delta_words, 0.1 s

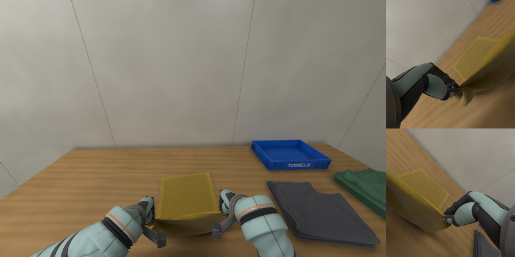R 99 425 271, -6 99 13, -7 -13 99, 0, tips 12 33 105, 18 41 105, 4 45 107. L -137 439 256, -1 99 14, 7 14 -99, 0, tips 12 -29 105, 18 -40 105, 2 -41 107. Base. Head 0 18. Camera 607, 0 42 91, 100 0 0

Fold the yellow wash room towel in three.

R right 1 down 10 near 1 tipnear 1t504531484i497480489m500487493 L right 1 down 11 near 3 tipnear 1t505468485i496520488m503513492 B500500500
